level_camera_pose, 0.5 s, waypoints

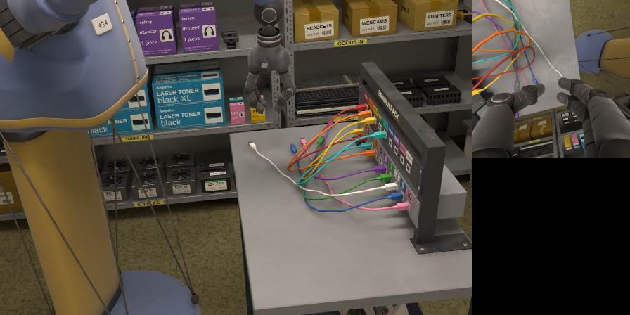R 48 626 1403, -3 100 8, -97 -5 25, 22, tips 0 -23 177, 15 22 178, -15 21 178. Base. Camera 802, -3 49 87, 100 7 0
R512657601497600508403495525022t500500500i500500500m500500500 B500500500

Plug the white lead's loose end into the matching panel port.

R501676615498600505400498491022i500500499m500501500
